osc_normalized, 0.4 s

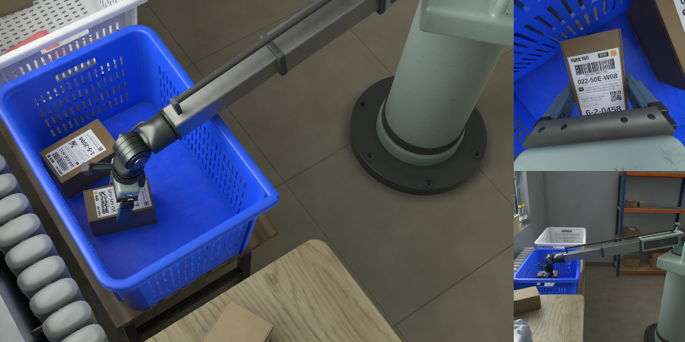R 788 747 608, 23 12 -97, 45 -90 0, 87. Camera 352 1481 2202, 7 -48 -87, -98 -19 3

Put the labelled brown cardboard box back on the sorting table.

[0.001, 0.000, 0.056, 0.000, 0.000, 0.000, -0.76]
